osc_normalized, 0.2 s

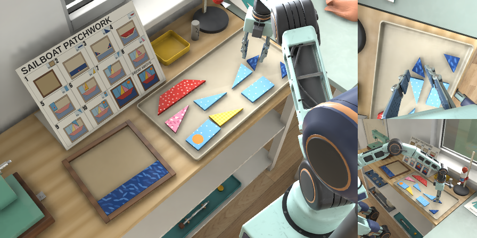R 580 -335 50, 0 1 -100, -80 -59 -1, 49. Base. Camera -101 482 1177, 45 -33 -83, -59 -80 -1

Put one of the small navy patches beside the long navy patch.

[0.002, -0.002, -0.060, 0.000, 0.000, 0.000, 0.29, 0.000, 0.000, 0.000]
